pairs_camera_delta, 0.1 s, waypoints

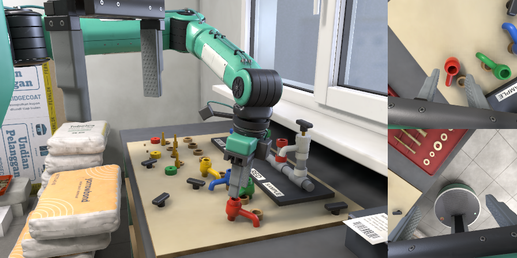R -73 -34 330, 1 96 28, -41 26 -87, 110. L 93 118 685, -12 93 35, 47 -25 84, 43. Base. Camera 403, -2 -96 -28

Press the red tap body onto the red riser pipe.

R: position x=-1 y=+0 z=+0 rotation rx=+0.0 ry=+0.0 rz=-0.1 | L: position x=-1 y=+5 z=+2 rotation rx=-0.2 ry=+0.4 rz=+0.1 | base forward=+0 left=+0 turn_left=+0.0
